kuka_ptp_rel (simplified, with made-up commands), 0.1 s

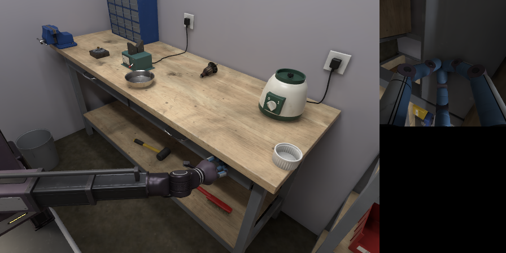R joints -49 138 138 58 -46 -46, 520 769 38, 0 93 -37, 35 35 87, 4, tips 0 -12 147, 6 4 145, -10 4 146. Torso joints 358. Camera 863 206 727, -54 58 -61, 72 70 3

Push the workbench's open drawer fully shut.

PTP_REL {A1 0.43, A2 -3.6, A3 -3.6, A4 0.19, A5 -0.37, A6 -0.29}
GRIP(15.7)
SET_index({index_x 1.4, index_y 0.2, index_z 0.0})
